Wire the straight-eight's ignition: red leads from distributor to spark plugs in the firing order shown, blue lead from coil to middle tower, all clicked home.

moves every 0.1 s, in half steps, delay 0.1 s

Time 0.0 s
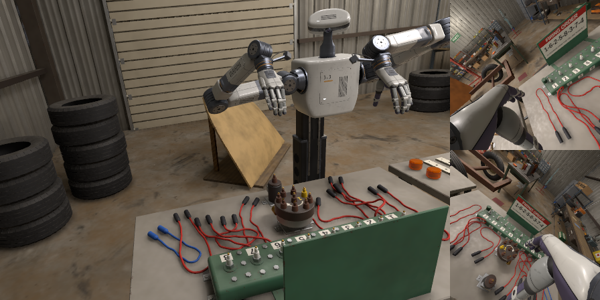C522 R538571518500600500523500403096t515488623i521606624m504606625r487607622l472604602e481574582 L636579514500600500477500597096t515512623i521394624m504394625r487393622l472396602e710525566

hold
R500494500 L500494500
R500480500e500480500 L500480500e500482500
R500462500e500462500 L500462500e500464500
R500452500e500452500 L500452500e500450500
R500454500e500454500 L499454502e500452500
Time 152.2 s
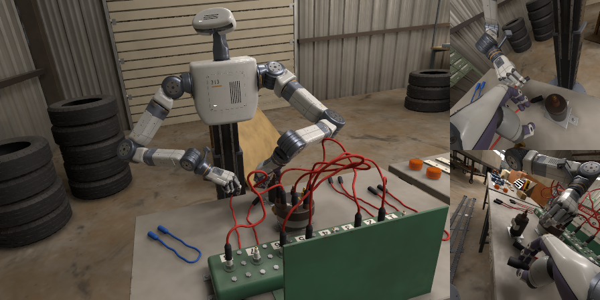C522 R490656522531595511590475464014t515532625i524560626m506561625r490542557l478541551e383617560 L526641502513598517591495460032t515477624i524430625m506430625r490460566l479460559e594599540

R454500513493486483500r500502499 L408556526497504503500
R474500509496492489500t502515495i498492497m500494497 L432556520
Rt502512497i499493498m500495498 L463552512
L489536504497500500500
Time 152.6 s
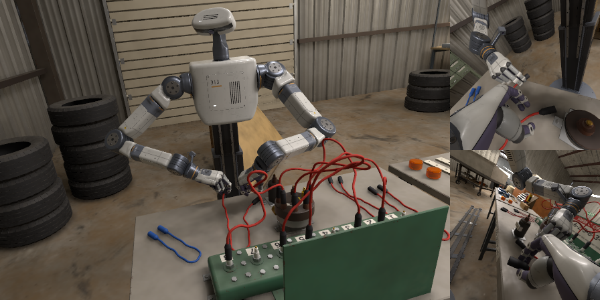C522 R482656524539591510589464472014t515532624i524560625m507561625r490543556l478541551e371606561 L511651506513598516590495458032t515477624i524430625m506430625r490460566l479460559e585606539

Ri499493498m499495498 L500518500
hold
L500500500
hold
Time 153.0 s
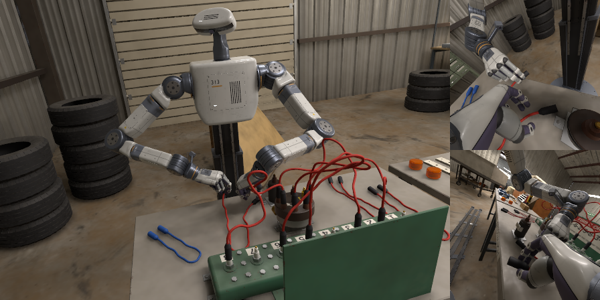C522 R483656524540591510589464473014t515532625i524560626m506561625r490543556l478541551e371605561 L510655506513598515590495458032t515477624i524430625m506430625r490460566l479460559e584608540

L502500501
L503502505500504500500
L504506511500510500500
L506514524503520500500
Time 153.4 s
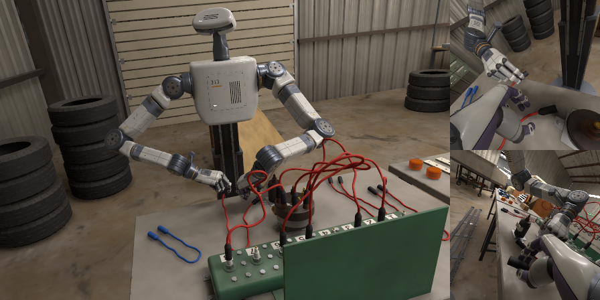C522 R483656524539591510589464473014t515532625i524560626m506561625r490543556l478541551e371605561 L510655507513598514590495456032t515477624i524430625m506430625r490460566l479460559e584608540

L508520534503526500500
L509524538501530498500
L509526535501528498500
R500500500 L506528524501520498500
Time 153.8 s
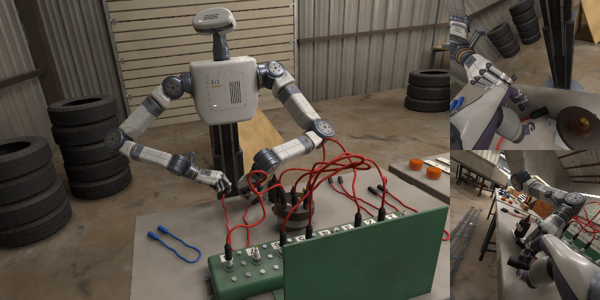C522 R483656524540591510589464473014t515532625i524560626m506561625r490543556l478541551e371605561 L512659513516598513581495442032t515477624i524430625m506430625r490460566l479460559e584609541

L504532514501512498500
L500530506
L500526503
L500514500
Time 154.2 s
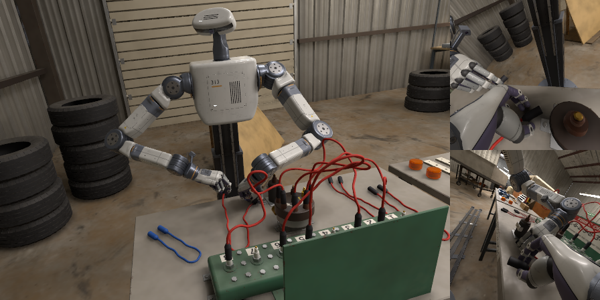C522 R483656524540591510589464473014t515532625i524560626m506561625r490543556l478541551e371605561 L513664515517598512577495436032t515477624i524430625m506430625r490460566l479460559e583610542

L500506500
L501504498
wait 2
Lt500496500i500505500m500504501
hold
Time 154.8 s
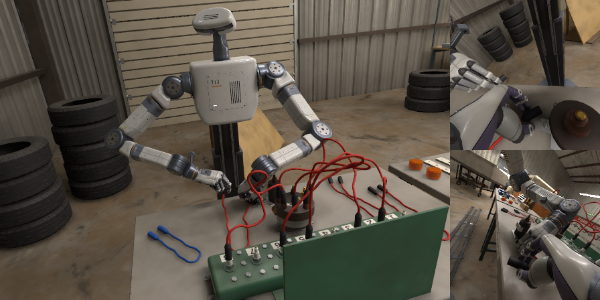C522 R483656524539591510589464473014t515532625i524560626m506561625r490543556l478541551e371605561 L513665516517598512576495436031t515477624i524430625m506430625r490460566l479460559e582611542

Lt500496500i500505500
Lt500497500i500505500m500505500
Lt500497500i500505500m500505500
Lt500497500i500505500
